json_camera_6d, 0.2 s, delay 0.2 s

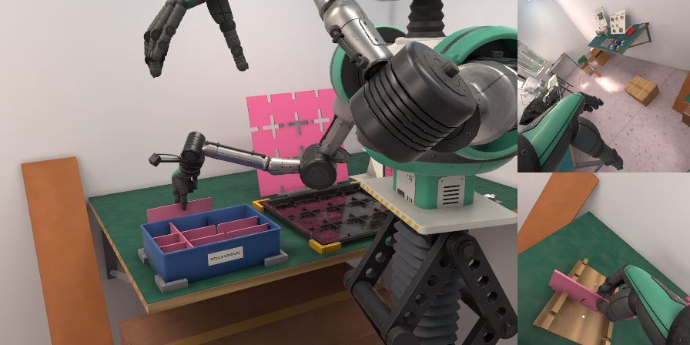R -220 93 1495, 3 95 30, -40 -26 88, 0, tips 15 37 124, 24 50 125, 7 51 124, -10 40 61, -21 40 55. L -81 -148 708, 3 96 28, 98 -8 18, 96, tips 15 12 123, 21 -106 124, 4 -106 125, -13 -107 122, -28 -104 102. Base. Camera 592, -3 -96 -29
{"right": {"position": [-0.220, 0.093, 1.495], "rotation": [-0.914, 0.144, -0.378, -0.404, -0.263, 0.876], "gripper": 0.000, "thumb": [0.015, 0.037, 0.124], "index": [0.024, 0.050, 0.125], "middle": [0.007, 0.051, 0.124], "ring": [-0.010, 0.040, 0.061], "little": [-0.021, 0.040, 0.055]}, "left": {"position": [-0.081, -0.148, 0.708], "rotation": [-0.192, -0.270, 0.944, 0.981, -0.080, 0.177], "gripper": 0.096, "thumb": [0.015, 0.012, 0.123], "index": [0.021, -0.106, 0.124], "middle": [0.004, -0.106, 0.125], "ring": [-0.013, -0.107, 0.122], "little": [-0.028, -0.104, 0.102]}, "base": [0.000, 0.000, 0.000]}

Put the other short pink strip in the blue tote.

{"right": {"position": [-0.221, 0.079, 1.491], "rotation": [-0.914, 0.145, -0.378, -0.404, -0.263, 0.876], "gripper": 0.000, "thumb": [0.016, 0.049, 0.120], "index": [0.022, 0.044, 0.122], "middle": [0.006, 0.046, 0.122], "ring": [-0.010, 0.041, 0.058], "little": [-0.021, 0.041, 0.053]}, "left": {"position": [-0.081, -0.148, 0.708], "rotation": [-0.192, -0.270, 0.944, 0.981, -0.080, 0.177], "gripper": 0.096, "thumb": [0.015, 0.012, 0.123], "index": [0.021, -0.106, 0.124], "middle": [0.004, -0.106, 0.125], "ring": [-0.013, -0.107, 0.122], "little": [-0.028, -0.104, 0.102]}, "base": [0.000, 0.000, 0.000]}
